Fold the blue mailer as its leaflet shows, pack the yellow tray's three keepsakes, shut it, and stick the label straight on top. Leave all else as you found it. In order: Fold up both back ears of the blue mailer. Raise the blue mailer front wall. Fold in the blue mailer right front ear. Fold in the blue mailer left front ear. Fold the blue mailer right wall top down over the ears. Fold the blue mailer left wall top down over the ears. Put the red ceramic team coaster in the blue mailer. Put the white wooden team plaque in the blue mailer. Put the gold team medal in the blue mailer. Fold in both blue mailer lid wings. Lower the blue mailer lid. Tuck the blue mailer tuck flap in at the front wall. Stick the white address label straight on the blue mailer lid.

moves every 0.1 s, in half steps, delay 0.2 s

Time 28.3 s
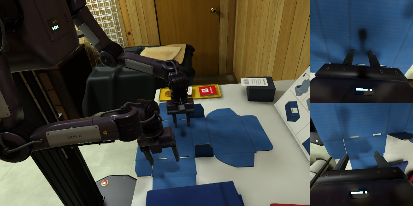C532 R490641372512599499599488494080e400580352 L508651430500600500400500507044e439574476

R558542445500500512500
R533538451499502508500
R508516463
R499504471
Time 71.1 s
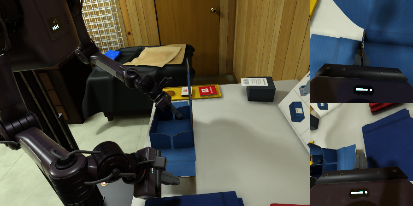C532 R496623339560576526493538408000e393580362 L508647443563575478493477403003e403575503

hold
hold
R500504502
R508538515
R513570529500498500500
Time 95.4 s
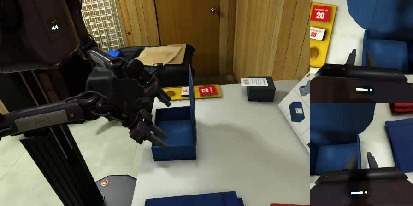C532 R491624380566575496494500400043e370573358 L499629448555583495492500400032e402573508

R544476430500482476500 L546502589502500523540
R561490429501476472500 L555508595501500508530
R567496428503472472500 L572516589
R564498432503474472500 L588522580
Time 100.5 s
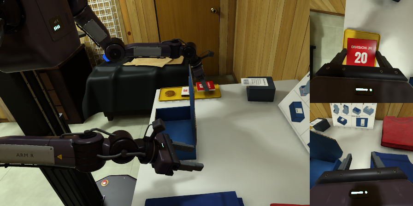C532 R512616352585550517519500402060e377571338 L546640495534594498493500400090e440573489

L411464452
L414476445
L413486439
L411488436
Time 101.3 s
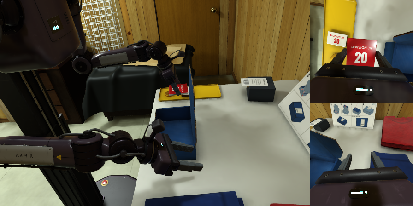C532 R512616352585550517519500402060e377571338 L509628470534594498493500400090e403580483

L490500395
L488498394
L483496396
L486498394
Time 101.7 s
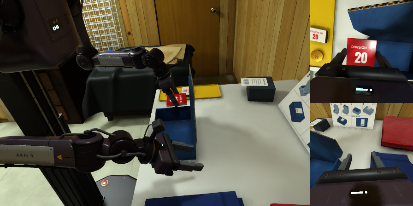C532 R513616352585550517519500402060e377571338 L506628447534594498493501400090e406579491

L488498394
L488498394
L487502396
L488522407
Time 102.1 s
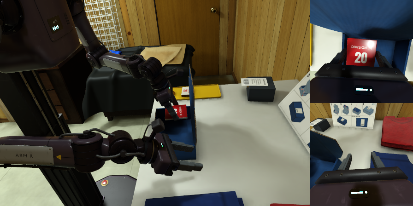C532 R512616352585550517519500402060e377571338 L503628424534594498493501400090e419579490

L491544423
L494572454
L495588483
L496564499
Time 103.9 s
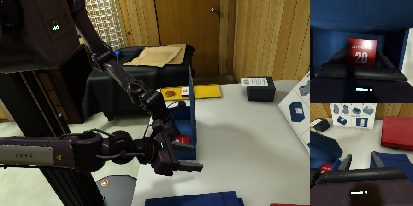C532 R512616352585550517519500402060e377571338 L501649403534594497493500400101e430578476

L498438534
L498444550
L501452567502500500496
L505474588502502500500
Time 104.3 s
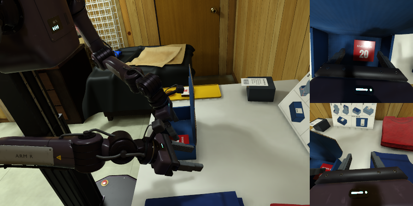C532 R512616352585550517519500402060e377571338 L501633408534594497493499400101e428578481

L512490606500504500500
L515496614500504500500
L515498616500504500500
L515498616500504500500
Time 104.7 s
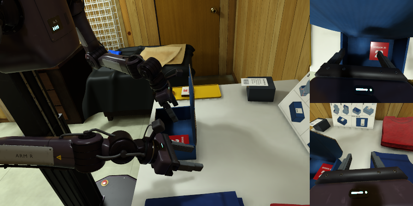C532 R512616352585550517519500402060e377571338 L503628428534594496490500400097e418579489

L515498614500504498500e454502486
L521500613502504498500
L530502611502506500500
L541506606500508500500
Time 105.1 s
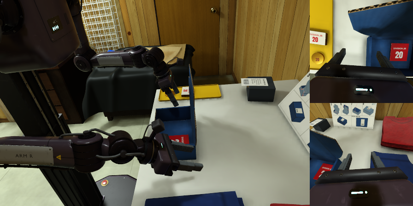C532 R512616352585550517519500402060e377571338 L507628454534594495486500401097e404580488

L547512603500508500500
L537524604
L524532608
L515534604
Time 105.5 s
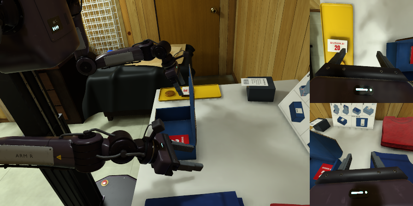C532 R512616352585550517519500402060e377572338 L516630477533594493480499402097e408581479

L513530591
L508518560
L503506529
L501500508
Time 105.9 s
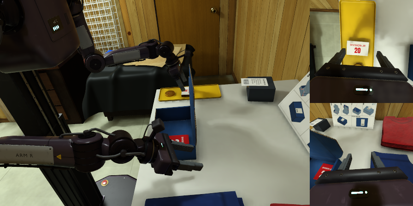C532 R512616352585550517519500402060e377571338 L519638498533594493481499402097e416580482

hold
hold
hold
L504518499
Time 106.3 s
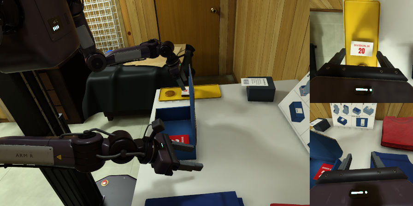C532 R512616352585550517519500402060e377571338 L520638500533594493481500402097e417580483

L511536496500502498500
L511536498
L506528499
L504524499
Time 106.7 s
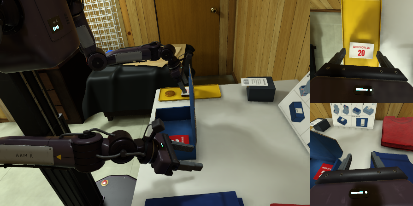C532 R512616352585550517519500402060e377571338 L522645500534594493480500402097e418580486

L502522498
L500512498
hold
L498498500
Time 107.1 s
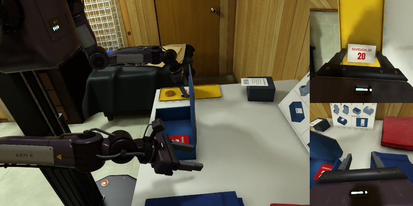C532 R512616352585550517519500402060e377571338 L523649499534594493480500402097e419579488

L498498500500500500460
L498498500500500500460
L498498500500500500460
L498500500500500500460
L498500500500500500490
L498500500500500500490
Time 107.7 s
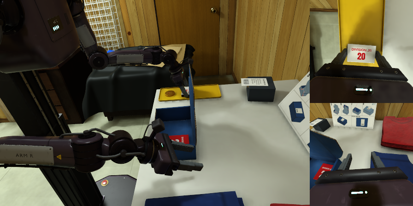C532 R512616352585550517519500402060e377571338 L523649499534594493480500402085e419579488

L498500500500500500490
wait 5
L491460492500498500500
L483422483500496500500
L467416468500492500500
L454428450500490500500
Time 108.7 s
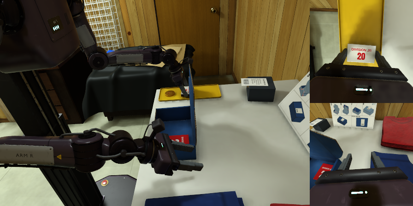C532 R512616352585550517519500402060e377571338 L522643498534594493481500402084e416580485

L453452429500490500500
L460474414500492500500
L463482408500492500500
L465486409500492500500
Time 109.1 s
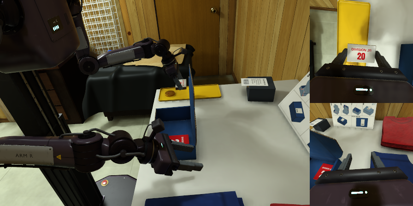C532 R512616352585550517519500402060e377571338 L514631488534594496487500401084e408581479

L474492404
L483496400
L487498400
L487500400
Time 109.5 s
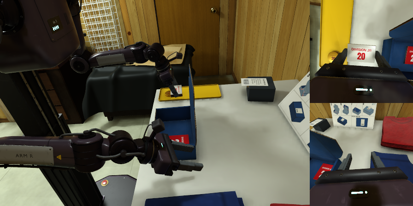C532 R512616352585550517519500402060e377572338 L507629467534594498492501400084e400579486

L487498400
L485498400
L485498400
L487498400
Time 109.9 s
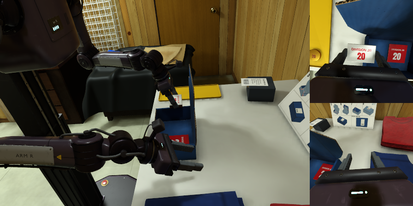C532 R512616352585550517519500402060e377572338 L505628444534594498492501400084e408579493

L487498400
L487500400
L488514405
L488532415
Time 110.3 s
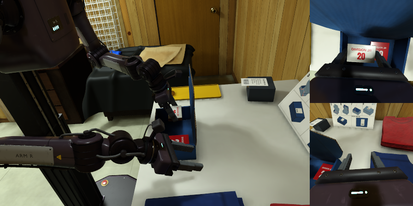C532 R512616352585550517519500402060e377571338 L502629422534594498492501400084e422579489

L493560446
L495580479
L496560497
L497528504
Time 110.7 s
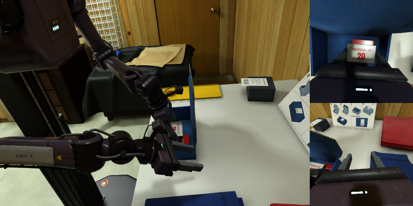C532 R512616352585550517519500402060e377571338 L501637404534594499492501400084e430578479

L497514504
L497514504500500500511
L498508502
hold
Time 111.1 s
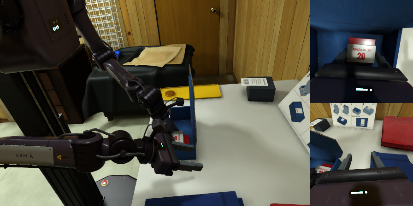C532 R512616352585550517519500402060e377571338 L500646403534594498492501400084e429578477

hold
hold
hold
hold
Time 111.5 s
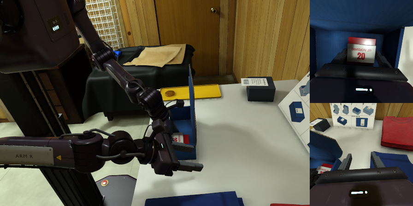C532 R512616352585550517519500402060e377571338 L500647403534594498492501400095e429578477

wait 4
L497498504
hold
hold
L500500502
L499492504
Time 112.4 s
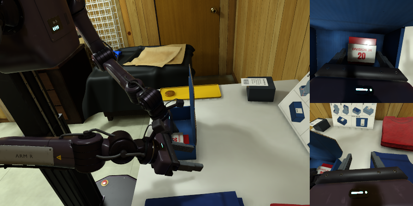C532 R512616352585550517519500402060e377571338 L500647404534594498492501400095e429578477

L499456508
L497420518
L496416548
L497436579500500500471
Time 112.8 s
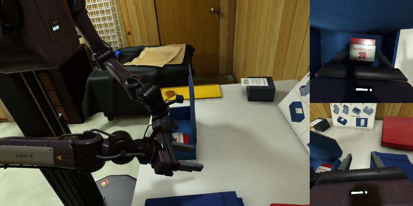C532 R512616352585550517519500402060e377571338 L500640405535594498492501400095e429578478

L497464601
L497486613
L497496615
L499498615
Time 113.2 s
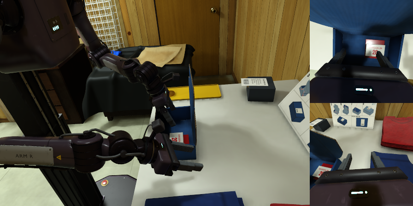C532 R512616352585550517519500402060e377571338 L500629426534594497492500400089e417579492

L499498615
L497498615e428496492
L497502613502500502500e438498469
L497508613501500504500e454502448
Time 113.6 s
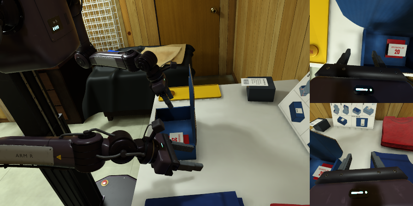C532 R512616352585550517519500402060e377571338 L499628451534594497492500400066e400578494

L495518615501498508500e477506435
L493524614502498513500
L491528612504500515500
L491528610504500515500
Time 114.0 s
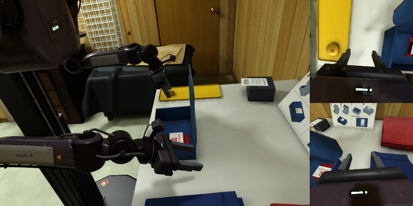C532 R512616352585550517519500402060e377572338 L498631473530596497492500400066e393578484

L492526606502498514500
L492522594502498513500
L494512562501500508500
L497504532501500504500
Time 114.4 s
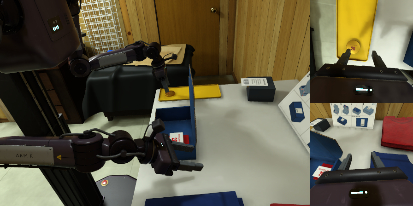C532 R512616352585550517519500402060e377572338 L496637496519598498492500400066e400580474

L498500510
hold
hold
hold
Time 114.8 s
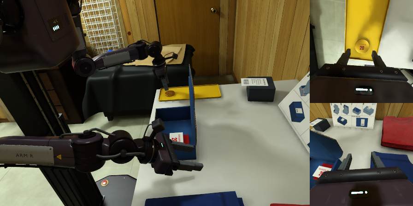C532 R512616352585550517519500402060e377572338 L496639503516599499492500400066e405581474

hold
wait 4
L505524497
L511546496
L510542500
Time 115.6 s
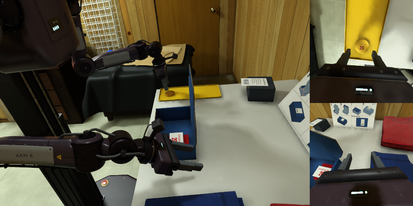C532 R512616352585550517519500402060e377572338 L496639503516599499492500400066e405581474

L508526499
L504520499500498500500
L502520498
L500512500
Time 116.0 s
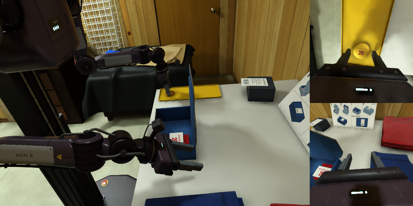C532 R512616352585550517519500402060e377572338 L498647502516599499492500400066e405581481

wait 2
L498498500500500500460
L498498500500500500460
L498500500500500500460
hold
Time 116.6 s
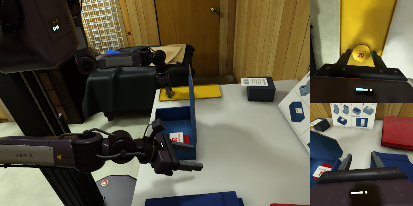C532 R512616352585550517519500402060e377572338 L499650502515599499493500400066e406580482

hold
L500498502500500500460
L500498502500502500490
L500500502500500498490
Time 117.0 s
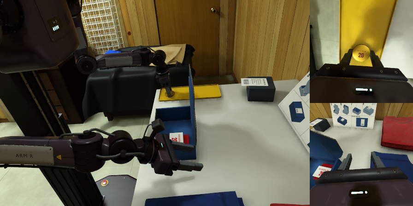C532 R512616352585550517519500402060e377572338 L499650502515599499493500400055e406580482

L498498500500500498490
L498498500500500500500
hold
hold
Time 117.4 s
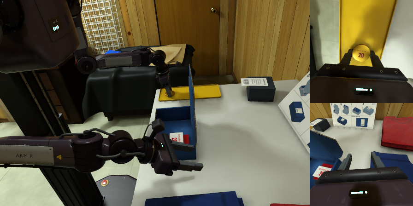C532 R512616352585550517519500402060e377572338 L499650502516599499492500400055e406580482

hold
hold
L497458491
L497420479
L500416455
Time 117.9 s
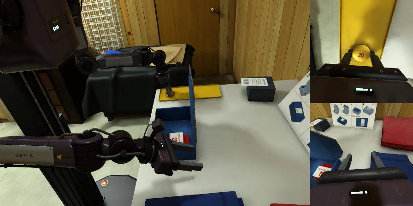C532 R512616352585550517519500402060e377572338 L499649502515599499493500400055e406580482

L502430431
L505452414
L504474403
L507484402
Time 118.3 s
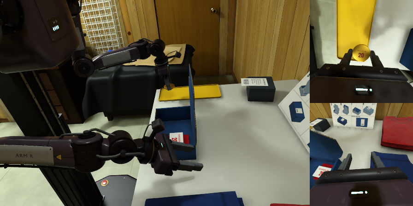C532 R512616352585550517519500402060e377572338 L500633490516599499493500400055e405581474

L507486402
L505488399
L505490399
L505494399
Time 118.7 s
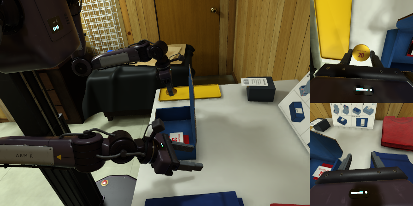C532 R512616352585550517519500402060e377572338 L501629468515599499493501400055e404581476

L503498399
L501500399
L498506402
L494526414
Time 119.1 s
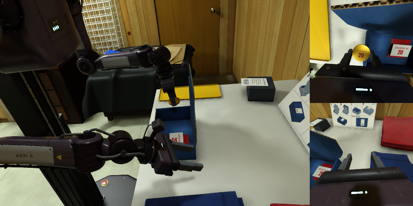C532 R512616352585550517519500402060e377572338 L503629445515599500493501400055e410581479

L493550432
L494574462
L498586487
L498562500
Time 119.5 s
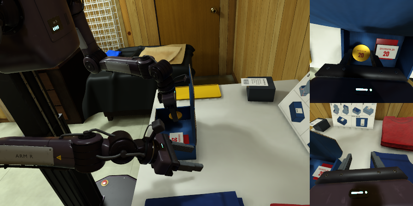C532 R512616352585550517519500402060e377572338 L502637427515599500493501400055e419580479

L499528504
L497514504
L498512502500500500511
L498506502
